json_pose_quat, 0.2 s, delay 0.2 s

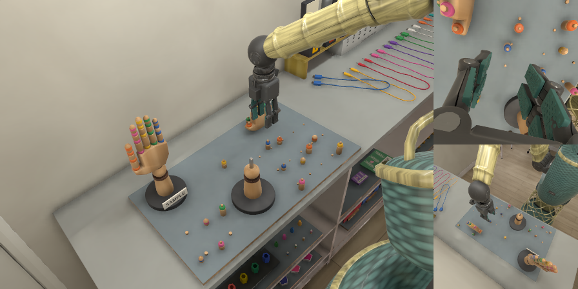R 715 -234 167, -1 0 -100, -99 -12 1, 49. Camera 26 308 892, 64 -33 -69, -54 -83 -11
{"arm": {"position": [0.715, -0.234, 0.167], "rotation": [0.002, 0.747, -0.665, -0.003], "gripper": 0.049}}

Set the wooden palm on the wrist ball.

{"arm": {"position": [0.794, -0.287, 0.158], "rotation": [0.002, 0.747, -0.665, 0.001]}}
